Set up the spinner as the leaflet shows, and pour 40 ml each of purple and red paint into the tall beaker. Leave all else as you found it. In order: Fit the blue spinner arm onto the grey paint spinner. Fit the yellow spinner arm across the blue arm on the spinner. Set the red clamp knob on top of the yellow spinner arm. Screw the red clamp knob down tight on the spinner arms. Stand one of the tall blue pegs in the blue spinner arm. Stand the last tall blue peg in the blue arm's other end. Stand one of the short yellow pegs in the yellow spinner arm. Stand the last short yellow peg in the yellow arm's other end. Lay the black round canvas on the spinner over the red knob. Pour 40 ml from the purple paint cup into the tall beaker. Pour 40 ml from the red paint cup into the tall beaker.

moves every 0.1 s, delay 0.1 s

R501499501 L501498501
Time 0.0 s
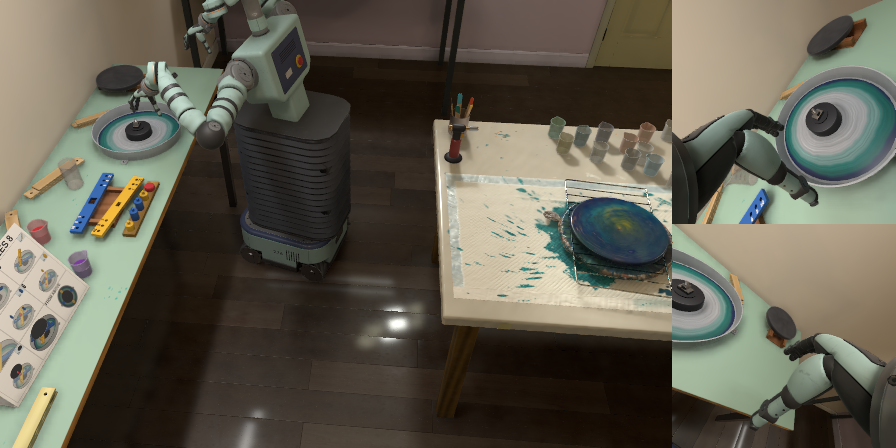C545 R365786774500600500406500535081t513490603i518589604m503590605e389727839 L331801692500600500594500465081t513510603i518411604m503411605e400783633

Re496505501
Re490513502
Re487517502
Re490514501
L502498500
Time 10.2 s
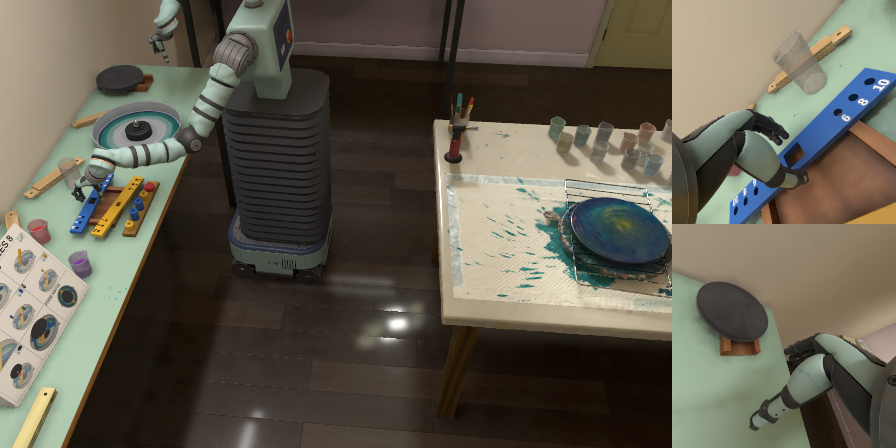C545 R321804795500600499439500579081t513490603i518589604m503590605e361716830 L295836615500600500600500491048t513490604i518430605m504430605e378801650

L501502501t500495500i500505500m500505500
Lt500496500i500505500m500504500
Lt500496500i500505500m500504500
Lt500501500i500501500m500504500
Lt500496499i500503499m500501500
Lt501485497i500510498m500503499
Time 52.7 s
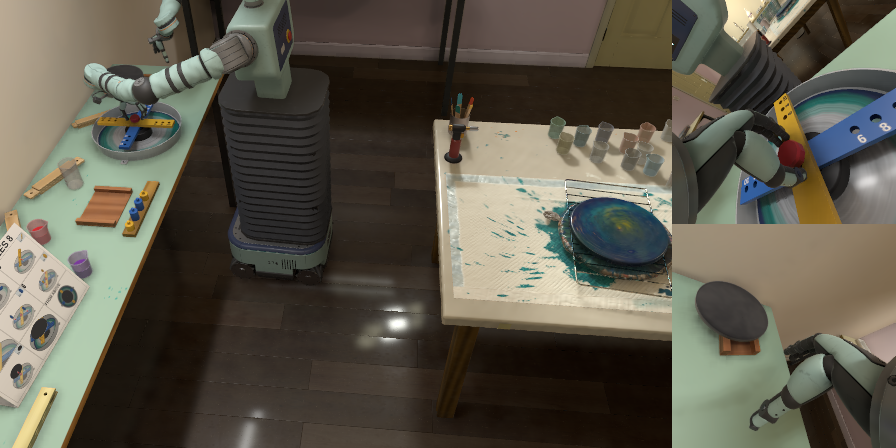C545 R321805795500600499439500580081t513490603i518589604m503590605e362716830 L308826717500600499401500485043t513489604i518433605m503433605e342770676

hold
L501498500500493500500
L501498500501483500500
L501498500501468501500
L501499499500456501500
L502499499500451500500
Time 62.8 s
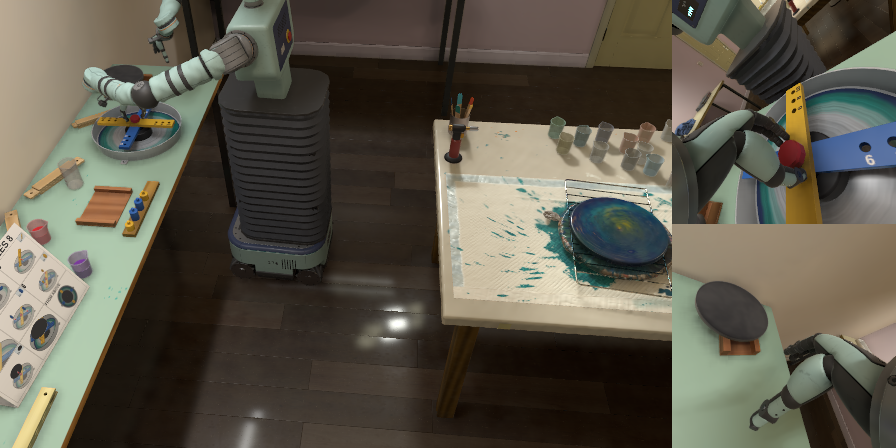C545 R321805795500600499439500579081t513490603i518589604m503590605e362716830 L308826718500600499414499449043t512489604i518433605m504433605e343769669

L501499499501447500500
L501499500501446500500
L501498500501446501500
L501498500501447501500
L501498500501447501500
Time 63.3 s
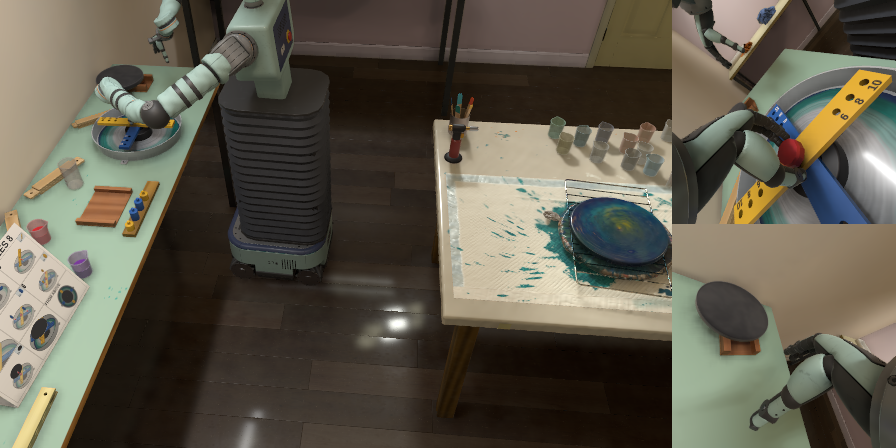C545 R321804795500600499439500580081t513490603i518589604m503590605e362716830 L308826717500600498498498400043t512489604i518433605m504433605e355773646

L502499501501447500500
L503499501501448500500
L502498502501448501500
L501498502501447501500
L500498501500446501500
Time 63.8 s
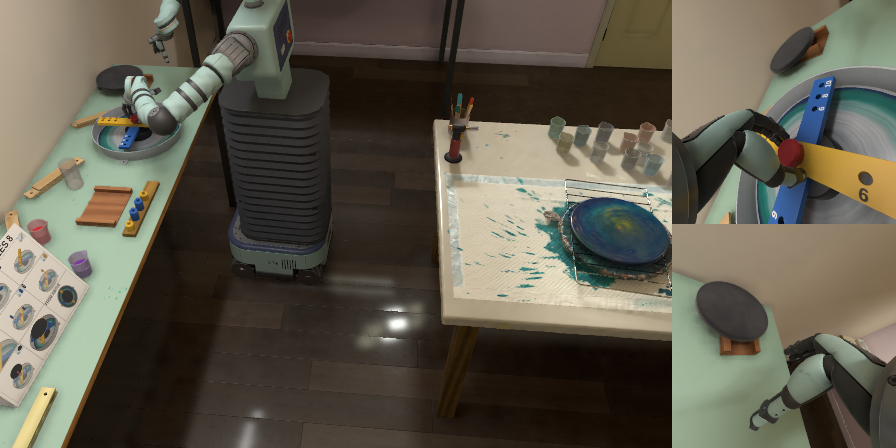C545 R321804795500600499439500580081t513490603i518589604m503590605e361716830 L308826717501600499583499444043t512489604i518433605m504433605e362774639

L500498501500446501500
L501498501500446501500t500497500i500502500m500502500
L501499501499447500500t501495500i500505500m500505500
L501499500498451500500
L502498501498472500500t500495500i500505500m500505500
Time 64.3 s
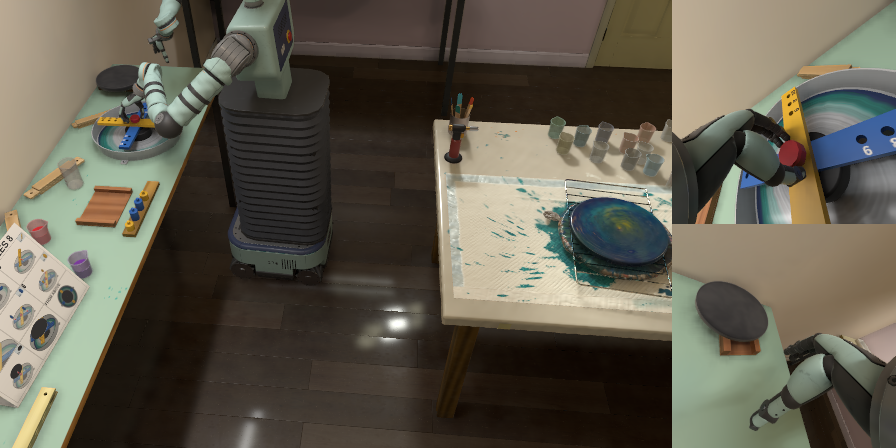C545 R321805795500600499439500580081t513490603i518589604m503590605e361716830 L308826717500600501592499540038t513486604i518436605m504436605e360790656

L502499501499496500500t500501500i500504500m500505500
L502499500499521500500t500497500i500502500m500501500
L501499499499541500500t501491498i500505499m500501499
L501499499500549500500t501489498i499506499m500501499
L501498499500550500500t501488498i499507499
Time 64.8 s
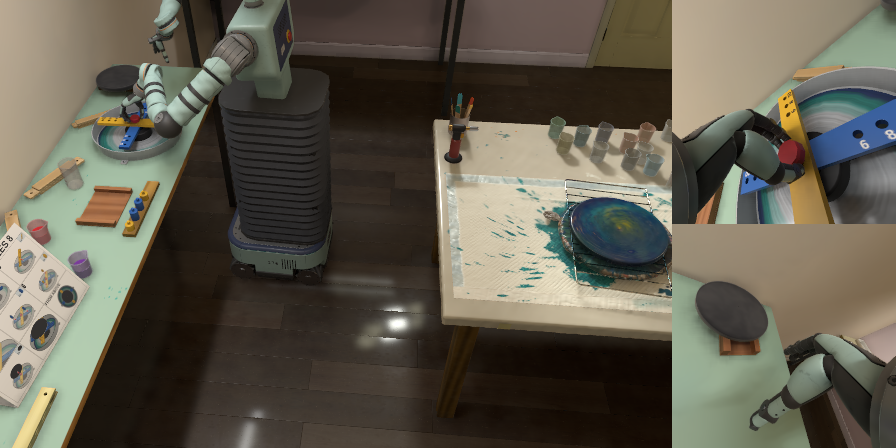C545 R321805795500600499439500579081t513490603i518589604m503590605e361716830 L308826717500600500599500516030t513482604i518440605m504440605e360789655

L501498500500551500500t500488497i500508498m500503499
L501498500500551500500t499487497i500510498
L501498500500551499500t499486496i500511497m500504499
L501498500500550499500
L501498500501550500500t501484496i499514497m500507499
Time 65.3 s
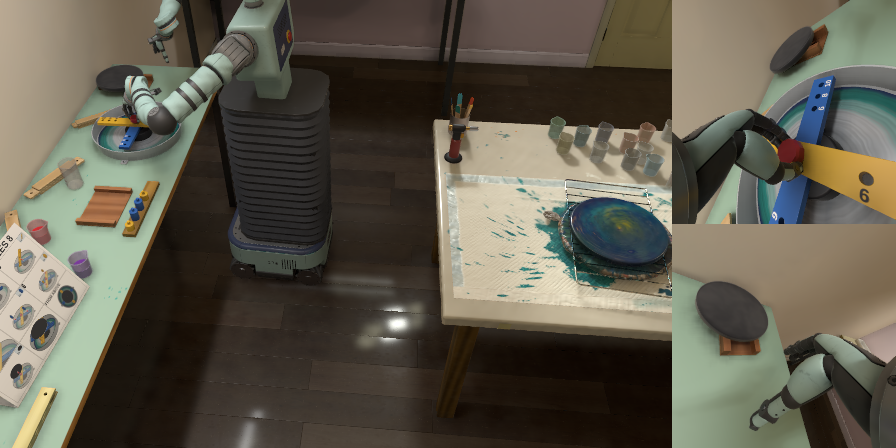C545 R321805795500600499439500580081t513490603i518589604m503590605e361716831 L308826717500600498570499429028t513480604i518439605m503440604e362774639

L500498500501550500500t501484496
L500497500500549499500
L501498500500550499500
L501498501500551499500
L501498501500551500500t500488498i500510498m501505499
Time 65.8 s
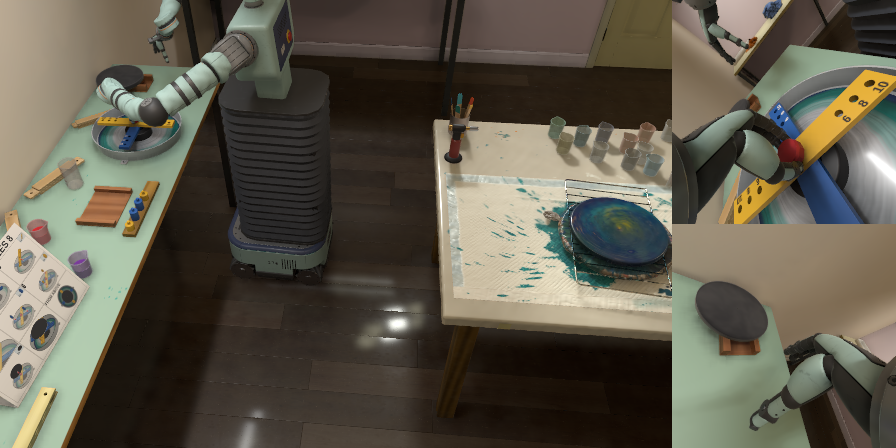C545 R321805795500600499439500580081t513490603i518589604m503590605e361716830 L308826717500600500483500401028t513480604i517439605m503440605e355770644

L501498500500550500500t500496499i500503499m500501499
L502497500499546500500t501500500i500499500m500499500
L502498500499529500500t500501500i500498500m500499500
L501498500t500501500i500498500m500498500
Lt500502500i500498500m500497500
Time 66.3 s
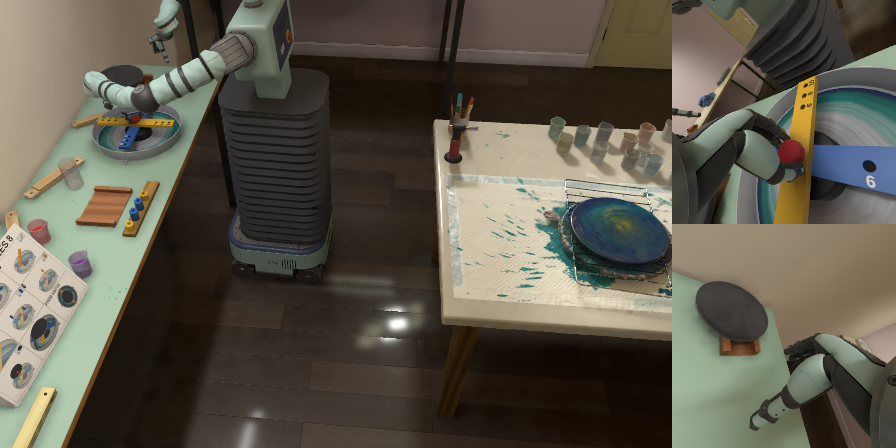C545 R321805795500600499439500579081t513490603i518589604m503590605e361716830 L308826717500600500421500438032t514482604i517438605m503439605e345769663

L502498500t500505500i500495500m500494500
Lt499506500i500496500m500494500
Lm501496500
L501499500500499500500m501499500
L501498500500492500500t500501500
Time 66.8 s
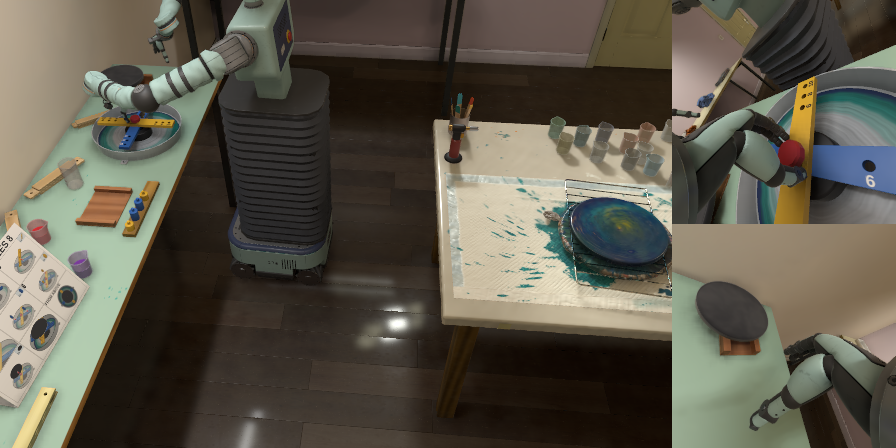C545 R321805795500600499439500580081t513490603i518589604m503590605e362716830 L308826717500600500422500438043t513488604i517433605m503432605e345769663

L502498500500483500500
L502498500500470500500
L501498500500458500500
L501499499500453501500
L501499500501452501500
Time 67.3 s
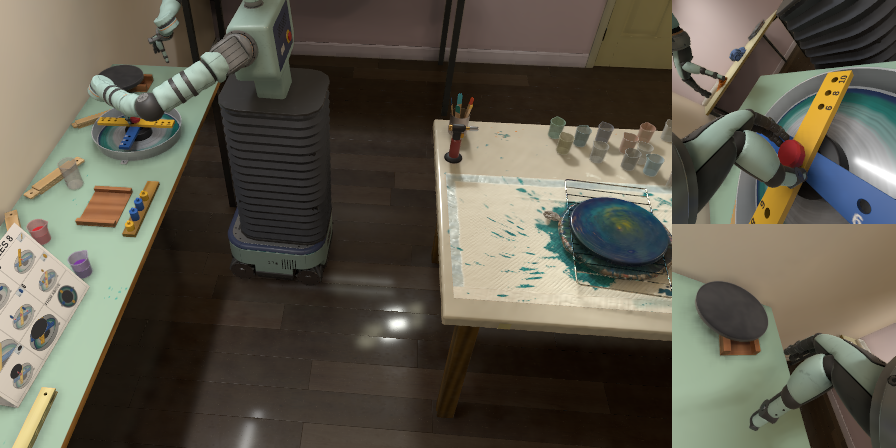C545 R321805795500600499439500580081t513490603i518589604m503590605e362716830 L308826717500600499464499407044t513489604i517433605m504433605e350770653

L501498500501452501500
L501498500501452500500
L502498501501452500500
L502498502501452500500
L502498502501453501500
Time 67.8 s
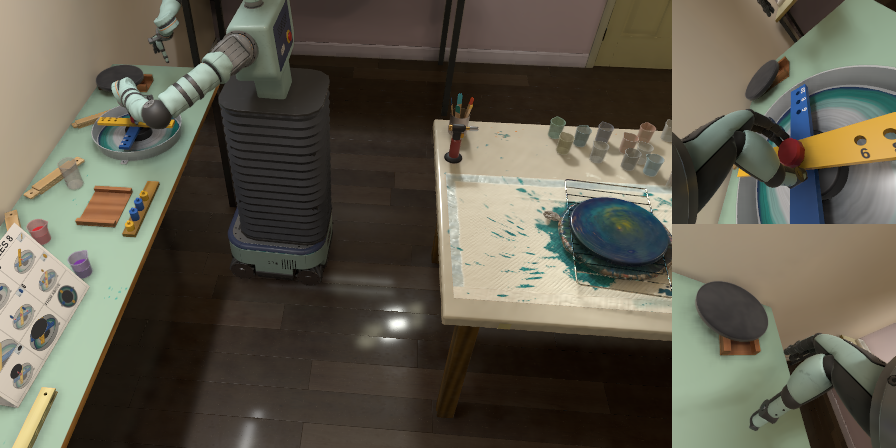C545 R321804795500600499439500580081t513490603i518589604m503590605e361716830 L308826717501600499552499415044t513489604i517433605m504433605e359767638

L501498501500452501500
L500498500500451501500
L499499500500451501500
L500499500500451501500
L501498501499451500500t500497500i500503500m500503500
